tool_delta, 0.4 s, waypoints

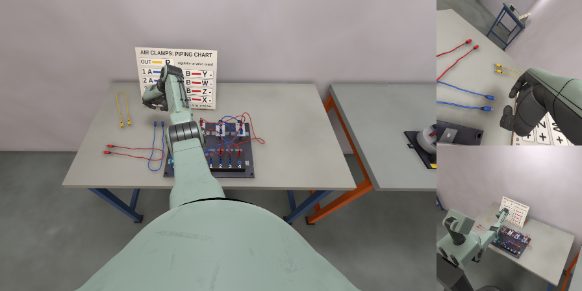R -296 708 697, 3 99 14, -97 0 25, 11, tips 22 35 129, 24 78 131, 8 52 90, -13 49 80. Base. Head 0 56. Camera 811, 0 83 56, 100 0 0

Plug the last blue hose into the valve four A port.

R498504535500485500501t500499500i500500500m500500500r500500500 B500500500
